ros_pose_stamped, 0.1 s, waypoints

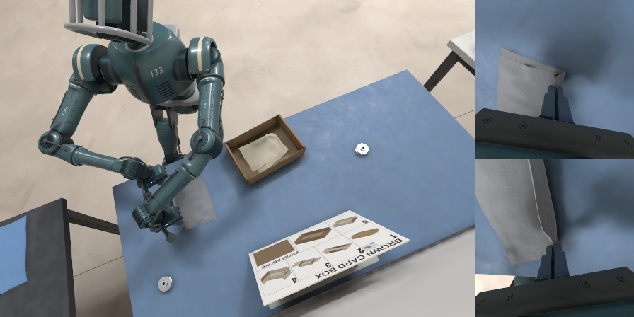R 398 7 820, -10 20 -98, 45 -86 -22, 2. L 558 89 822, -10 20 -98, 45 -86 -22, 2. Base. Camera 724 438 1776, -41 -12 -90, -5 99 -11
right_pose: {position: {x: 0.3984, y: 0.0068, z: 0.8202}, orientation: {x: -0.965, y: -0.237, z: 0.026, w: 0.107}}
right_gripper: {position: 0.0024}
left_pose: {position: {x: 0.5585, y: 0.0893, z: 0.8221}, orientation: {x: -0.965, y: -0.237, z: 0.025, w: 0.108}}
left_gripper: {position: 0.0023}
base: {forward: 0.0000, left: 0.0000, turn_left: 0.000}

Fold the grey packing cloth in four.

right_pose: {position: {x: 0.4100, y: -0.0145, z: 0.8059}, orientation: {x: -0.965, y: -0.237, z: 0.027, w: 0.112}}
right_gripper: {position: 0.0051}
left_pose: {position: {x: 0.5694, y: 0.0676, z: 0.8077}, orientation: {x: -0.965, y: -0.237, z: 0.029, w: 0.112}}
left_gripper: {position: 0.0041}
base: {forward: 0.0000, left: -0.0003, turn_left: 0.000}
